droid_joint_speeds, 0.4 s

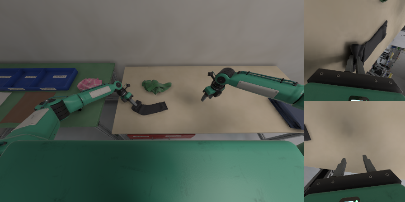R joints 74 66 -95 107 78 -73 22, 522 -382 960, 0 1 -100, 35 -94 0, 54. L joints 51 35 -80 71 110 -67 -9, 550 139 822, -32 -61 -73, -35 -64 69, 9. Torso joints 770. Base. Head 0 57. Camera 125 -1 1547, 54 0 -84, 0 -100 0

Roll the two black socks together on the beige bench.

[0.00, 0.00, 0.00, 0.00, 0.00, 0.00, 0.00, 0.51, 0.20, 0.07, -0.22, 0.30, -0.34, 0.14, 0.44, 0.93, -0.001, 0.000, 0.000, 0.000, 0.00, 0.00]
